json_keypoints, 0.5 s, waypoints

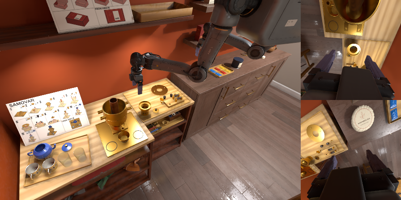R 464 1 1172, 0 0 -100, 0 -100 0, 94. L 246 603 1092, 0 1 -100, 99 14 0, 94. Base. Camera -565 763 1732, 71 -22 -67, -28 -96 3
{"right": {"points": [464.3, 1.3, 1292.0, 464.2, 58.2, 1172.0, 464.2, -55.8, 1172.1]}, "left": {"points": [245.8, 601.7, 1211.9, 302.2, 610.7, 1092.0, 189.4, 594.4, 1091.9]}, "base": [0.0, 0.0, 0.000]}

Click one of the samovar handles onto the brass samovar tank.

{"right": {"points": [464.2, 1.3, 1292.1, 464.2, 58.3, 1172.1, 464.3, -55.7, 1172.1]}, "left": {"points": [281.5, 446.1, 1208.9, 332.7, 421.8, 1088.7, 229.7, 470.6, 1089.0]}, "base": [0.0, 0.2, 0.000]}
